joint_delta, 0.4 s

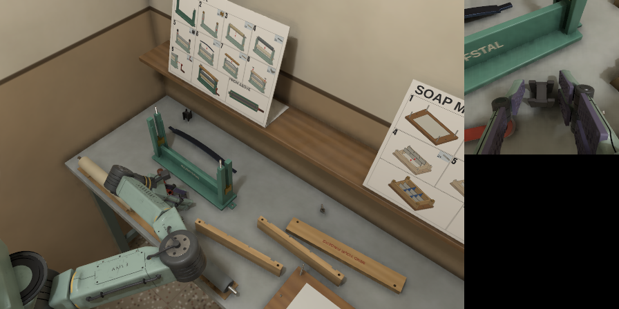R joints 26 100 -96 129 -126 100 116, 693 187 834, 69 -17 -70, -24 -97 0, 44. Torso joints 593. Base. Camera 440 -553 1911, 34 57 -75, 84 -54 -2

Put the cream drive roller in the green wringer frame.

R485568541529587503504514
